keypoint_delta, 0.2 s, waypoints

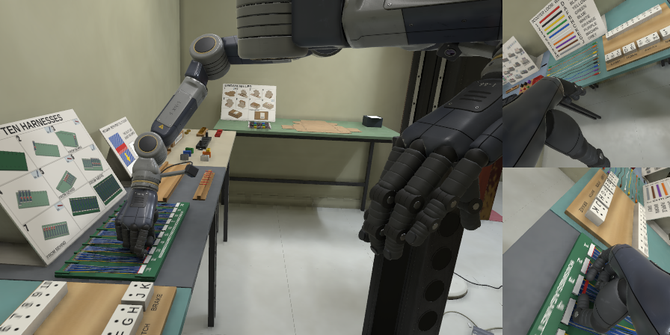R -215 408 678, 0 100 0, -2 0 -100, 12, tips 17 27 107, 18 64 108, 6 43 73, -10 40 65, -21 39 58. L 169 137 295, 0 100 0, 94 0 33, 96, tips 15 12 123, 21 -106 124, 4 -106 125, -13 -107 122, -28 -104 102. Base. Camera 411, 1 28 96, 100 -4 0

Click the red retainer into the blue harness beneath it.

R500500500500500504500500495t500498500i500502500m500500500r500500501l500500499 L500500500
